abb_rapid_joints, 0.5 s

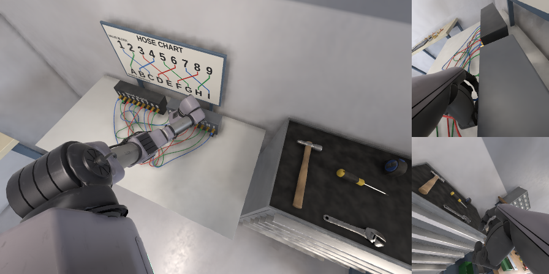R joints -25 15 140 0 -50 0, 405 -311 295, 48 -15 -87, 87 20 44, 12, tips 16 27 109, 23 66 110, 5 44 74, -11 40 66, -27 37 59. L joints 11 29 59 6 -92 139, 341 606 42, 15 1 -99, 85 -51 13, 0, tips 12 -38 107, 22 -55 110, 5 -45 63, -12 -43 55, -28 -40 51. Torso joints 601. Base. Head 59 62. Camera 193 55 896, 24 40 -88, 86 -51 0
T_ROB_R: MoveAbsJ [-24.9,15.3,140.0,0.0,-50.1,0.5], vmax, fine, tool0;
T_ROB_R: g_MoveTo 12.3;
T_ROB_R: Set_thumb [15.7,27.5,108.6];
T_ROB_R: Set_index [22.6,65.9,109.9];
T_ROB_R: Set_middle [5.0,43.6,74.0];
T_ROB_R: Set_ring [-11.3,40.1,66.1];
T_ROB_R: Set_little [-27.0,37.4,59.2];
T_ROB_L: MoveAbsJ [10.9,29.2,59.0,6.0,-92.3,139.1], vmax, fine, tool0;
T_ROB_L: g_MoveTo 0.0;
T_ROB_L: Set_thumb [12.1,-38.4,107.4];
T_ROB_L: Set_index [21.6,-55.3,109.6];
T_ROB_L: Set_middle [5.0,-45.1,62.5];
T_ROB_L: Set_ring [-11.8,-42.6,55.5];
T_ROB_L: Set_little [-27.8,-40.3,50.5];
Set_torso [601.5];
Set_base [0.0,0.0,0.0];
Set_head [59.2,62.1];

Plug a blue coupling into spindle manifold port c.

T_ROB_R: MoveAbsJ [-25.1,15.6,140.0,-0.1,-50.0,0.8], vmax, fine, tool0;
T_ROB_R: g_MoveTo 12.4;
T_ROB_R: Set_thumb [15.8,27.3,108.6];
T_ROB_R: Set_index [23.2,65.9,109.9];
T_ROB_R: Set_ring [-11.4,40.1,65.7];
T_ROB_R: Set_little [-27.0,37.6,58.6];
T_ROB_L: MoveAbsJ [10.2,29.0,59.4,6.2,-92.0,138.8], vmax, fine, tool0;
T_ROB_L: Set_thumb [14.2,-43.4,105.1];
T_ROB_L: Set_index [21.1,-48.9,106.6];
T_ROB_L: Set_middle [5.0,-45.1,62.4];
T_ROB_L: Set_ring [-11.6,-42.3,55.8];
T_ROB_L: Set_little [-27.6,-40.4,50.5];
Set_base [-0.3,-0.2,0.0];
Set_head [59.0,62.1];
